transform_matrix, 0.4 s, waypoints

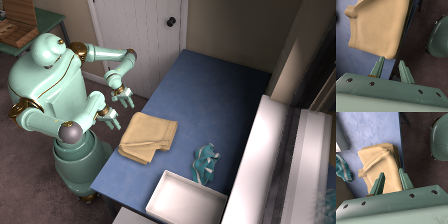R 404 -34 151, 38 -2 -93, -93 4 -38, 40. L 413 136 148, 36 -3 -93, -93 4 -36, 41. Base. Camera 954 -765 1338, -20 60 -77, 95 31 0
right matrix: -0.043 -0.926 0.375 0.404 -0.999 0.037 -0.022 -0.034 0.006 -0.376 -0.927 0.151; gripper: 0.040
left matrix: -0.050 -0.931 0.363 0.413 -0.999 0.043 -0.026 0.136 0.008 -0.363 -0.932 0.148; gripper: 0.041
base: 0.000 0.000 0.000

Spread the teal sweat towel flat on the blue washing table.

right matrix: -0.043 -0.926 0.375 0.404 -0.999 0.037 -0.022 -0.033 0.007 -0.375 -0.927 0.150
left matrix: -0.050 -0.931 0.362 0.413 -0.999 0.043 -0.026 0.137 0.009 -0.363 -0.932 0.147
base: 0.027 0.002 -0.001
